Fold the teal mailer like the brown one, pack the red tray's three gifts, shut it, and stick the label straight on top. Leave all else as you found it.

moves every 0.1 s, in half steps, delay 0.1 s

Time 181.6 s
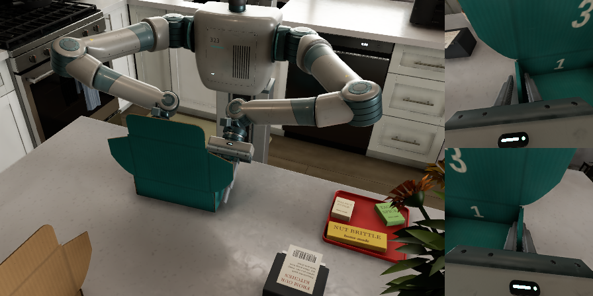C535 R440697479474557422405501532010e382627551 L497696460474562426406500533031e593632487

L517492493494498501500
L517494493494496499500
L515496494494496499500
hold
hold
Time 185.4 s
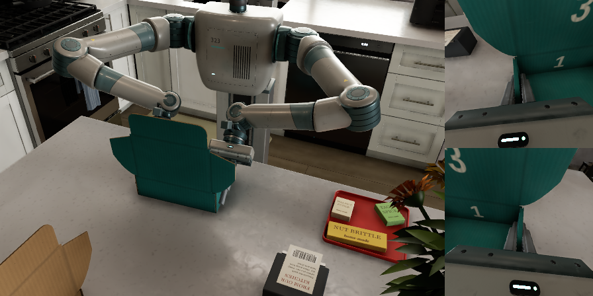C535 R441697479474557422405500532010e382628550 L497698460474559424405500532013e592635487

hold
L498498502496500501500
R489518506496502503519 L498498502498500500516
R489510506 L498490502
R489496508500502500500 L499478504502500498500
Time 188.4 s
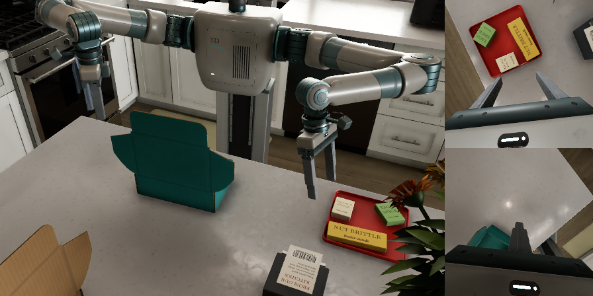C535 R412656506500600500484500599000e367599578 L571684459519596481439496421102e635620507

L580510481511460504500
L557508487507472503500
L529504493502484502500
L510500500
hold
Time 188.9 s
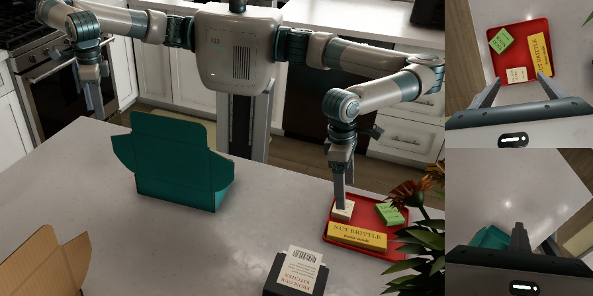C535 R412656506500600500484500599000e367599578 L584686456519598491458500409102e640622512

hold
hold
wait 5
L501524506500500500485
L504548510500500500483
L504562510
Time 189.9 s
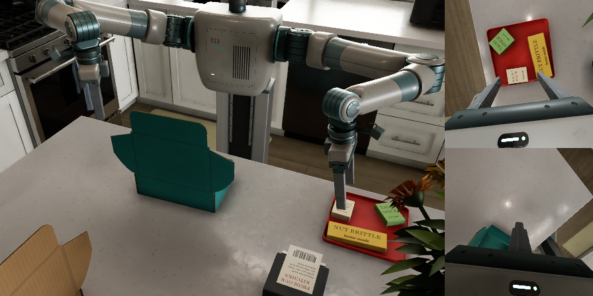C535 R412656506500600500484500599000e367599578 L584686456519598490458499409102e641622512

L503558508
L501550504
L500544502500500500500
L498530502
hold
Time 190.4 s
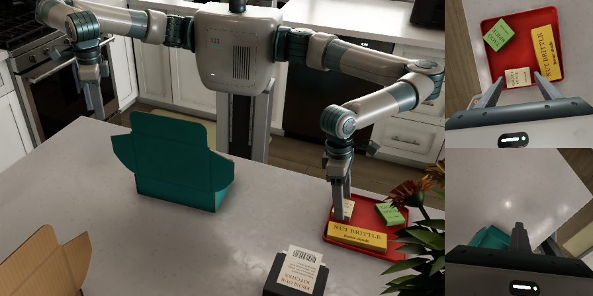C535 R412656506500600500484500599000e367599578 L585699457519598491458500409085e641627512

hold
hold
L500498502500500500483
hold
hold
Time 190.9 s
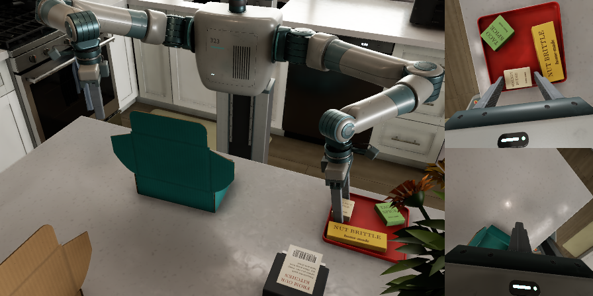C535 R412656506500600500484500599000e367599578 L585701457519598491458500409073e641628512

L498498502500500500497
hold
hold
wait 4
L498470502
L492444503500502500500
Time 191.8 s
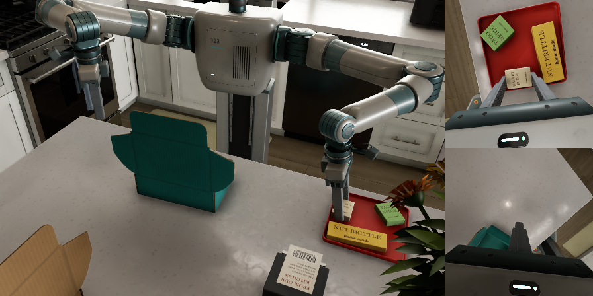C535 R412656506500600500484500599000e367599578 L585701457519598491458500409067e641628512

L469428509500510500500
L444434517500520500500
L411448524500532500500
L389458528500540500500
L374464532500544500500e425472449
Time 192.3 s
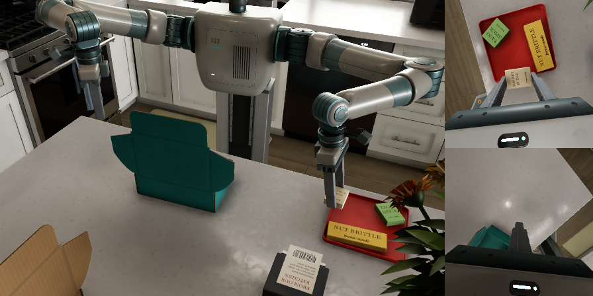C535 R412656506500600500484500599000e367599578 L577690459518598489449500414067e638624509

L370466533500546500500e421470450
L370466533500546500500e415470451
L370466535500546500500e413474453
L370466535500546500500e406476454
L368466535500546502500e404476459
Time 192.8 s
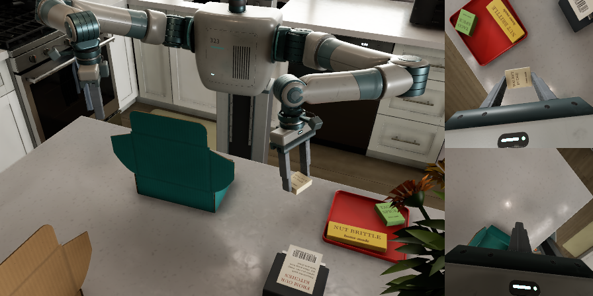C535 R412656506500600500484500599000e367599578 L549683465514598484424500435067e622618499

L368468533500546502500
L367472531500546502500
L367476529500546500500
L367484527500548500500
L366490524500548500500e387492476
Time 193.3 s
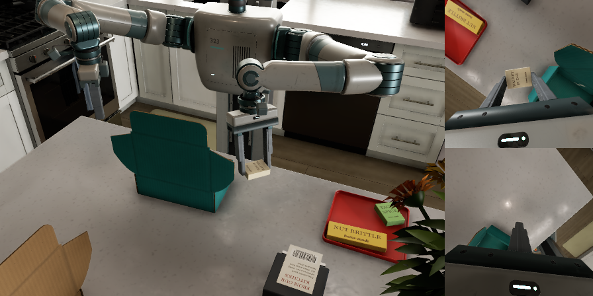C535 R412656506500600500484500599000e367599578 L521677472508598480406500465067e600613491

L364494522500548502500e388494482
L363496520500546502500
L363498520500546502500
L366498522500546502500
L366500522498546502500
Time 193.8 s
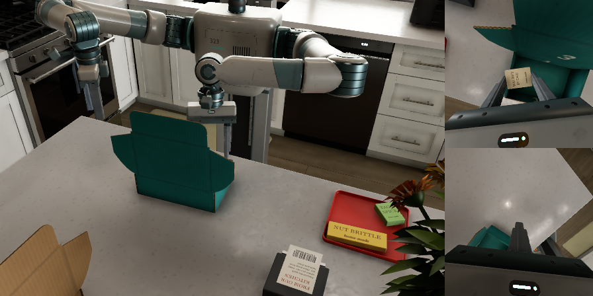C535 R411656506500600500484500599000e367599578 L491675476501598480400501500067e576612487

L374504520498544502500
L385516516498538502500
L413540512498528502500
L440568506498518502500
L468586501
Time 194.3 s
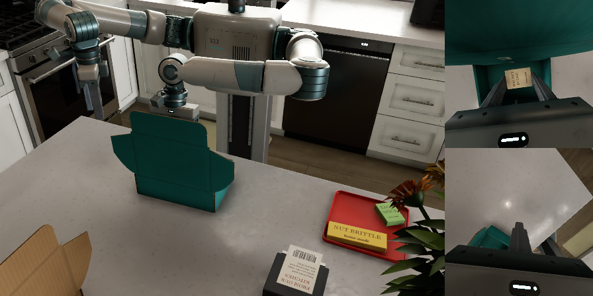C535 R411656506500600500484500599000e367599578 L464678479494598480404500530067e553615487

L480592499
L486586498
L486574500500500500500
L490550500
L496526501
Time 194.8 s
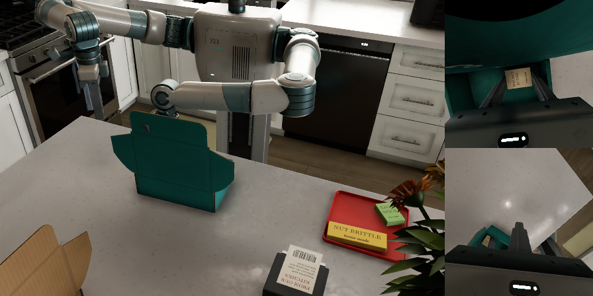C535 R412656506500600500484500599000e367599578 L458697479493598480406500533067e548626487

hold
L502500502500500500511
hold
hold
hold
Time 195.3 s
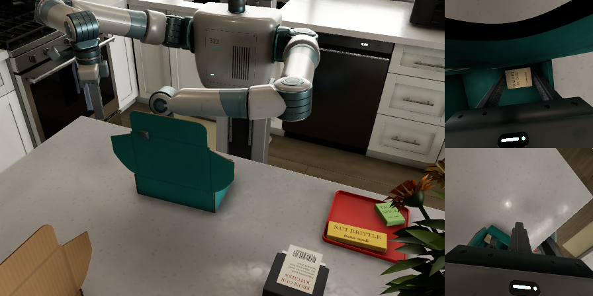C535 R411656506500600500484500599000e367599578 L457701479493598480406500533078e547628487

L504492501
L509458503
L515418504
L523388504500498502500
L535384503500494500500e529428503
L562406498500482500500
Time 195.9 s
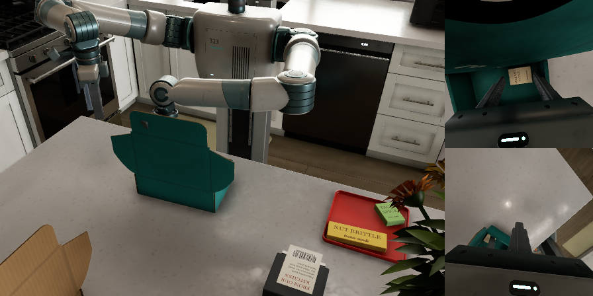C535 R411656506500600500484500599000e367599578 L459690479493598480406500533078e549622487

L590436494500470500503
L618464489500456500500
L633480485500450500500
L641488485502446500500
L643490485502446500500
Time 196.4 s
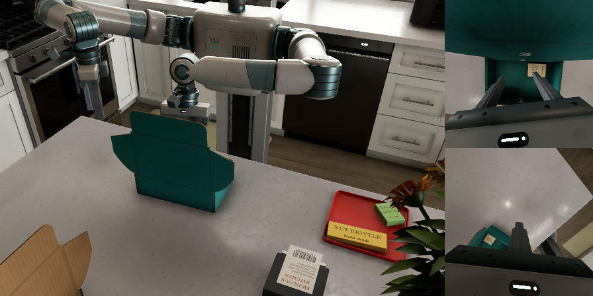C535 R411656506500600500484500599000e367599578 L478677478497598479401500511081e565612487

L643490485502446500500
L641490485500446498503
L643492485500446498500e610496519
L641496483500446498500e607498523
L641502479502446500500e608504527
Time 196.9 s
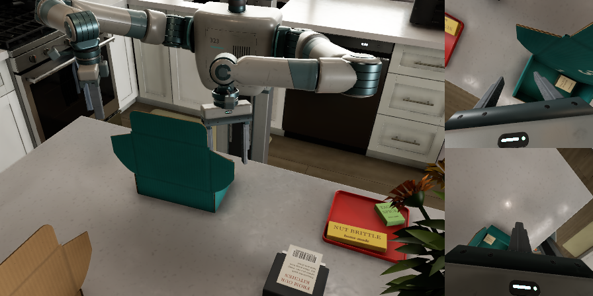C535 R412656506500600500484500599000e367599578 L508675474505598480404499471084e589612488

L640506475502446500500
L638510474502446500500
L637514472500446498503
L637516470500446498500
L637516470500448498500
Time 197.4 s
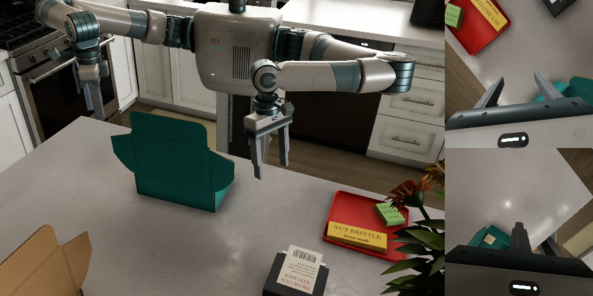C535 R412656506500600500484500599000e367599578 L541677468513598485426499432087e617615497

L637514470500448498500e584520543
L635514470500448498503e578518544
L635512470500446500500e570512545
L635514470500446500500
L635514470500446500500
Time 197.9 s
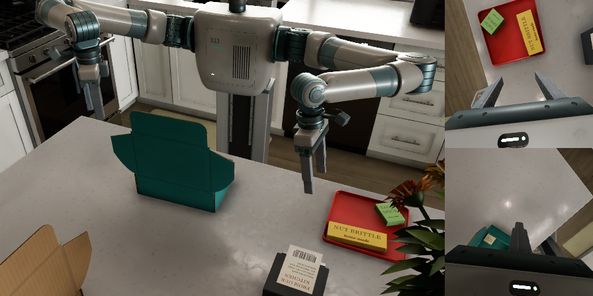C535 R412656506500600500484500599000e367599578 L567680461518598491454500411090e631618505

L633514471500448498500
L633514473500448498500
L633514473500448498503
L631514471498448498500
L621512472498452498500
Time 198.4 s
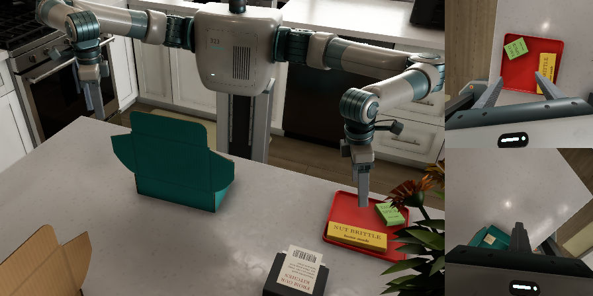C535 R412656506500600500484500599000e367599578 L596684455520598499493501400093e644623515

L586508482498466498500e514502514
L545502493500482498500
L514498500
hold
hold
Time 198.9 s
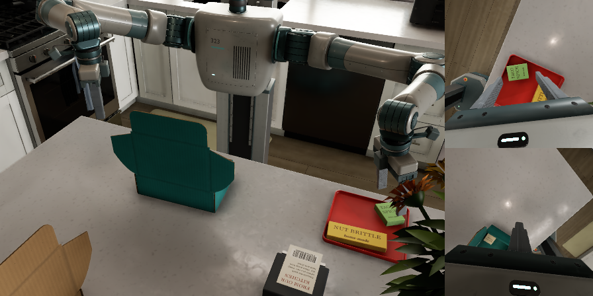C535 R412656506500600500484500599000e367599578 L613686451520598504516501401093e648624519

hold
hold
L505522503498500500491
L511544504498500500490
L513558506
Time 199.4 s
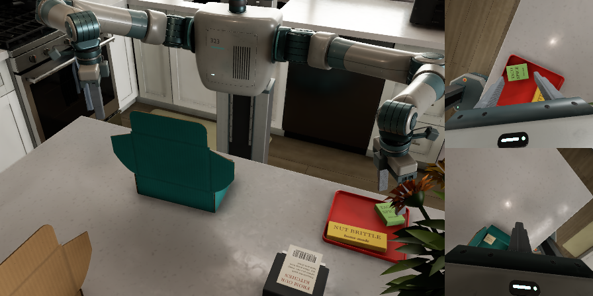C535 R412656506500600500484500599000e367599578 L613688451520598503516500401083e648624519

L509554505
L503548504
L500540502
L499526504
hold
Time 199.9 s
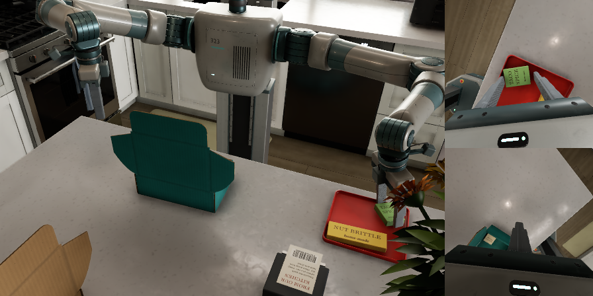C535 R412656506500600500484500599000e367599578 L615699451520598503516500401083e649628520

hold
hold
L498498502500500500487
hold
hold
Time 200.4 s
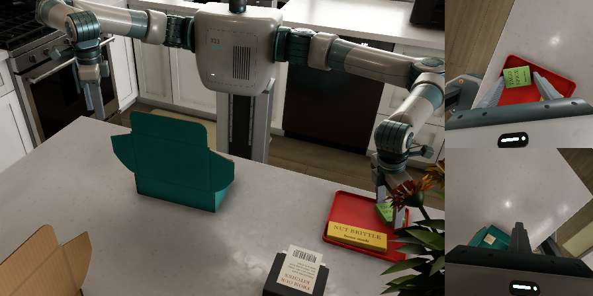C535 R412656506500600500484500599000e367599578 L615700451520598503516500401070e649629520

L500496502500500500497
hold
hold
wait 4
L496496503
hold
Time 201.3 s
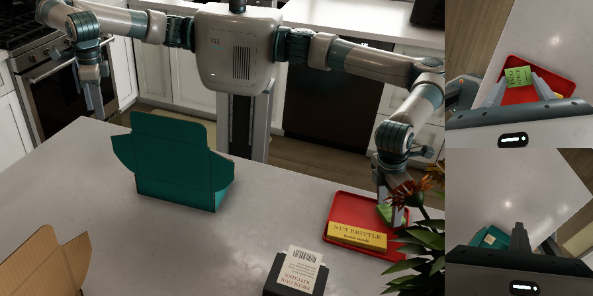C535 R412656506500600500484500599000e367599578 L615700451520598503516500401068e649629520

hold
hold
L498470502
L493444505500502500500
L469430509500512500500
L442438517500526500500
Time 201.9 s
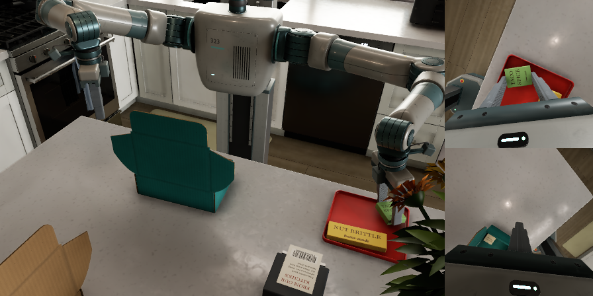C535 R412656506500600500484500599000e367599578 L615696451520598503516500401068e649628520

L410454522500540500500
L387466528500550500500e469478471
L374474532500556500500
L368474535500558500500
L368476535500560500500
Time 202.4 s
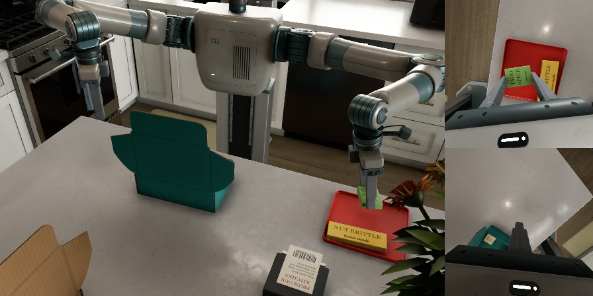C535 R412656506500600500484500599000e367599578 L596687455520598497487499401068e645624516

L368476533500560500500
L368476533500558500500e433476450
L366478536502558500500
L366476536502558500500
L366476536500558500500
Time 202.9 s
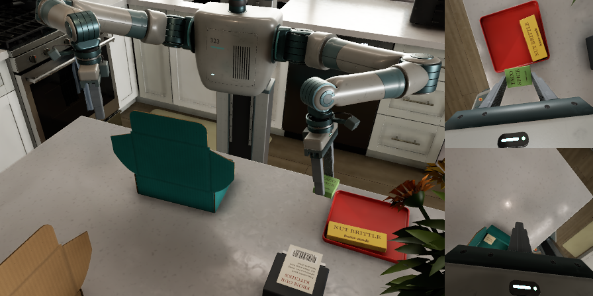C535 R412656506500600500484500599000e367599578 L568682462518598488446500416068e633619506

L368476535500558502500
L368476535500558502500e414476457
L368476535500560502500
L366476534500560500500
L365480532500560500500
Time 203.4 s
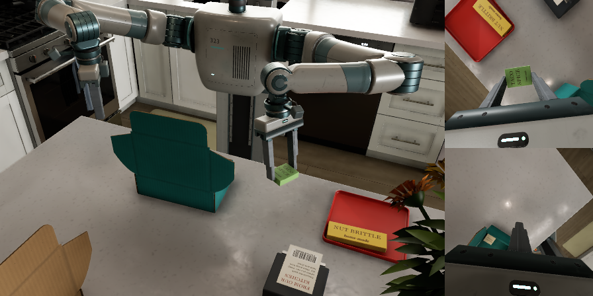C535 R412656506500600500484500599000e367599578 L539677469511598482415500447068e615614496

L362484526500558500500
L363490518500558502500e394490470
L362492512500560502500
L364494508500560502500
L363496506500560502500
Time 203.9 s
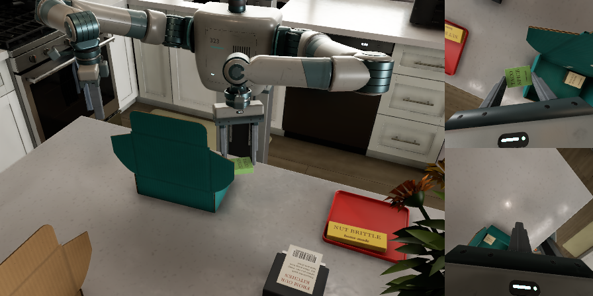C535 R412656506500600500484500599000e367599578 L510675474503598479401500489068e593611489

L369504505498556502500
L383516503498550502500
L415540501498538500500
L451564496498524500500
L485584492
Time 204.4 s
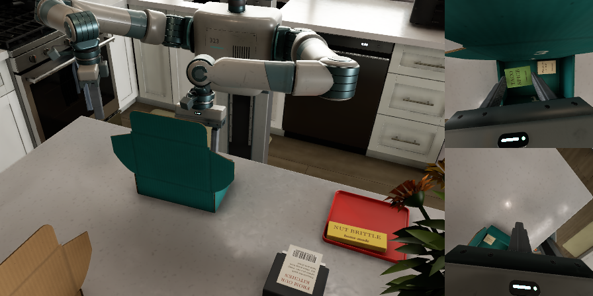C535 R411656506500600500484500599000e367599578 L483677475494598480404500528068e572614486

L502594489500504502500
L513590490500502502500
L514578488
L513550492
L510528496
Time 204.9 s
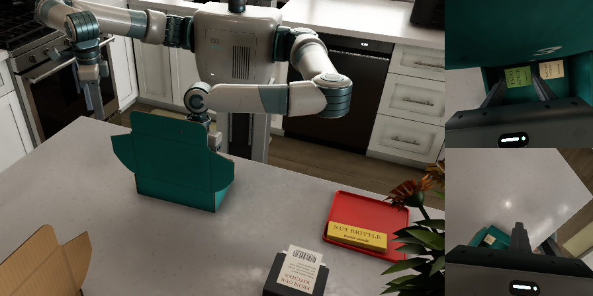C535 R412656506500600500484500599000e367599578 L481696472493598481406500533068e571625485

hold
L502502502500500500511
hold
hold
hold
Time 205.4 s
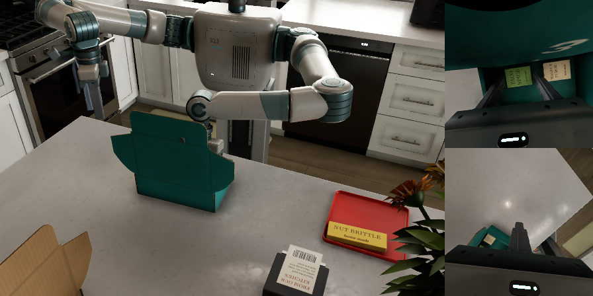C535 R411656506500600500484500599000e367599578 L482700472493598480406500534079e572628485

L500492502e496490501
L497460507
L496422511
L498394512500498500500
L506388513500494500500
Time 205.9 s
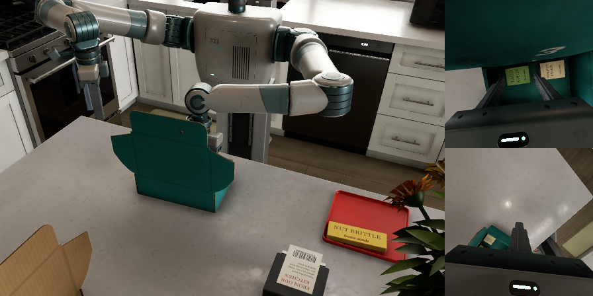C535 R411656506500600500484500599000e367599578 L481692472493598480406500534079e571624485

L532406509502486502500
L564430506504476501500
L597458501505464503500
L617476499507456503500
L629488497507452503500
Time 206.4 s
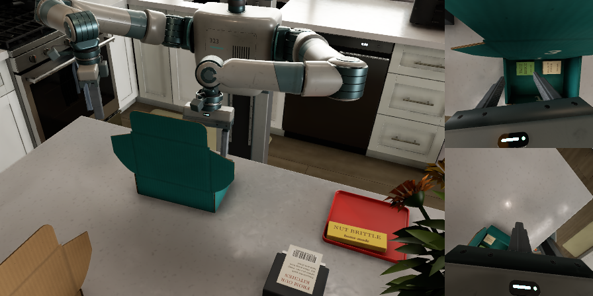C535 R411656506500600500484500599000e367599578 L492676473495598481402498518079e579614487

L631492497507450503500
L628494490507450503500e607502525
L626498480509450503500e600504529
L622504464509452503500
L618510453508452501500
